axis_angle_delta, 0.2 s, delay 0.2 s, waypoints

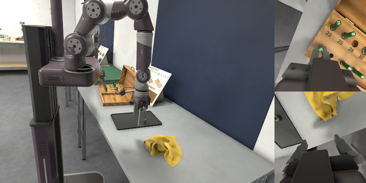R 337 -266 153, 0 0 -100, 1 -100 0, 94. L 205 600 60, 37 20 -91, 47 -88 1, 16. Base. Camera 128 -992 562, 24 91 -34, 97 -22 9

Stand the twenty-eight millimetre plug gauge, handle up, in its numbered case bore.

right position: 0.1 0.0 0.0; rotation: -0.35 -0.37 -0.86 0.6
left position: 0.1 0.0 0.5; rotation: -0.33 -0.92 -0.22 0.3; gripper: 3.0
base: 0.0 0.0 0.0
